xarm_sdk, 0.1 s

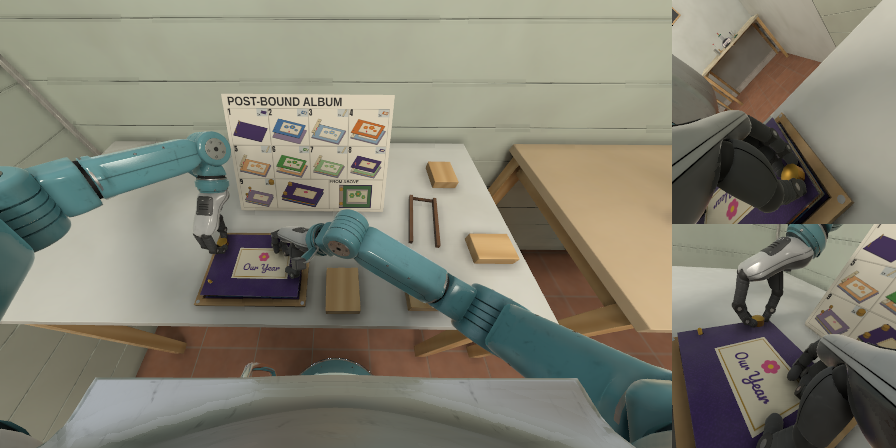R 379 133 865, -29 41 -86, 82 58 0, 29, tips 16 16 107, 16 77 107, 7 44 74. L 430 285 882, 0 -1 -100, 100 -7 0, 15, tips 18 -31 124, 24 -62 125, 5 -61 125. Base. Head 0 54. Camera 138 0 1362, 58 0 -81, 0 -100 0
right.set_servo_cartesian([378.6, 132.9, 865.3, 179.9, -30.2, 125.2])
right.set_gripper_position(257)
right.move_thumb(16.1, 16.4, 106.8)
right.move_index(16.1, 77.0, 107.3)
right.move_middle(6.6, 43.8, 73.7)
left.set_servo_cartesian([429.7, 285.3, 881.9, -179.7, 0.3, 86.2])
left.set_gripper_position(135)
left.move_thumb(17.6, -31.3, 124.1)
left.move_index(24.0, -62.1, 124.6)
left.move_middle(5.2, -61.0, 124.7)
base.move(0.0, 0.0, 0.0)
head.move(0.1, 54.3)

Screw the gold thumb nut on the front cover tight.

right.set_servo_cartesian([378.2, 132.5, 863.5, 179.8, -30.1, 125.3])
right.set_gripper_position(261)
right.move_thumb(14.9, 15.6, 106.7)
right.move_index(16.1, 76.9, 107.3)
right.move_middle(6.6, 43.8, 73.8)
left.set_servo_cartesian([428.8, 286.3, 882.9, -179.8, 0.2, 79.9])
left.set_gripper_position(2)
left.move_thumb(16.4, -60.2, 112.0)
left.move_index(21.9, -49.5, 119.8)
left.move_middle(5.3, -48.3, 118.7)
base.move(0.0, 0.1, 0.0)
